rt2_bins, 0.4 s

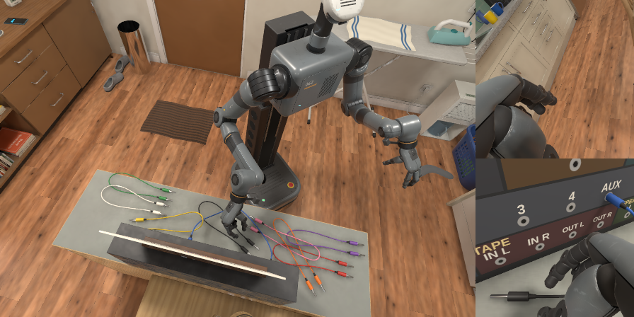R 389 -493 71, 53 14 -83, 4 -99 -15, 12, tips 17 27 123, 25 66 125, 6 44 75, -13 40 67. L 524 188 164, 0 0 -100, -100 0 0, 96, tips 17 13 122, 29 -106 123, 6 -107 125, -18 -107 121. Base. Camera 609 -681 1076, -43 30 -85, 50 86 5

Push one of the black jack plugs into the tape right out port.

0 138 142 109 127 128 135 225 128 128 128 128 128 128 128 128 128 128 128 128 128 128 128 128 128 128 0 128 128 128 128 128 128 128 128 128 128 128 128 128 128 128
